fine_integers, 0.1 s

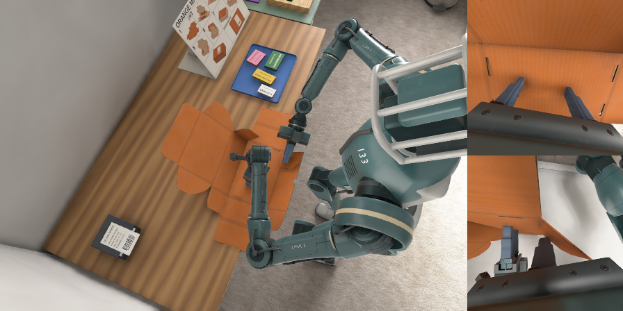R 319 -16 38, -1 89 -45, -95 -16 -29, 0. L 413 75 16, 9 -1 -100, -13 -99 0, 80. Base. Camera 266 474 1171, 20 -35 -91, -93 -37 -6
31874,-1572,3773,-17438,12330,7699,0,41254,7535,1566,31250,-2011,1442,7990,0,0,0

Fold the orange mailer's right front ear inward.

32397,-2022,4023,-17448,12285,7542,37,41090,7505,916,31228,-1987,1341,7999,-9,3,1
